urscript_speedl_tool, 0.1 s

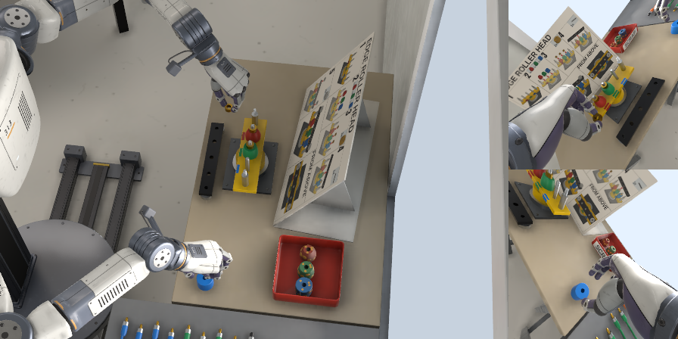R -125 1697 822, 0 100 0, 93 0 36, 47, tips 15 16 124, 24 78 126, 6 78 125, -10 40 66, -22 39 60. L -73 1631 1224, 0 100 0, -84 0 55, 6, tips 15 -31 124, 16 -59 126, 7 -45 63, -10 -43 56, -22 -42 51. Base. Camera 1768, -1 84 54, 100 1 0

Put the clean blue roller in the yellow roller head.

speedl(in_tool([0.003, 0.002, 0.018, 0.00, 0.00, 0.00]), a=5) # right
rq_move(129) # right
set_thumb([0.000, 0.000, 0.000]) # right
set_index([0.000, 0.000, 0.000]) # right
set_middle([0.000, 0.000, 0.000]) # right
set_ring([0.000, 0.000, 0.000]) # right
set_little([0.000, 0.000, 0.000]) # right
speedl(in_tool([0.000, 0.000, 0.000, 0.00, 0.00, 0.00]), a=5) # left
rq_move(255) # left
set_thumb([0.000, 0.000, 0.000]) # left
set_index([0.000, 0.000, 0.000]) # left
set_middle([0.000, 0.000, 0.000]) # left
set_ring([0.000, 0.000, 0.000]) # left
set_little([0.000, 0.000, 0.000]) # left
set_base([0.000, 0.000, 0.00])
